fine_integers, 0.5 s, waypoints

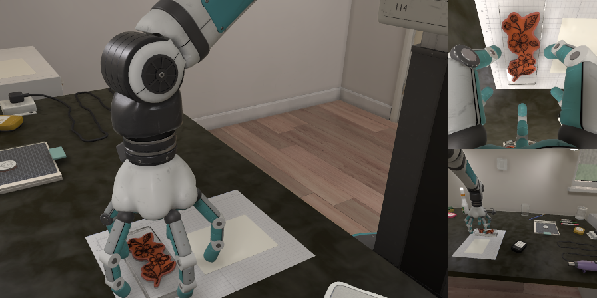R 773 83 48, 0 5 -100, -54 84 5, 107, tips 0 -62 147, 60 -19 146, 36 50 146, -36 50 146, -60 -19 146. Camera 958 496 428, -50 -74 -44, -83 56 0
77311,8251,4752,-8850,30000,811,10731,0,-6172,14665,5960,-1922,14619,3581,4974,14614,-3625,5024,14632,-5964,-1942,14646

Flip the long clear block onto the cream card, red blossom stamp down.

77369,8106,4738,-8805,29992,828,10741,0,-6177,14662,5973,-1923,14620,3600,5006,14615,-3652,5048,14632,-5998,-1929,14649
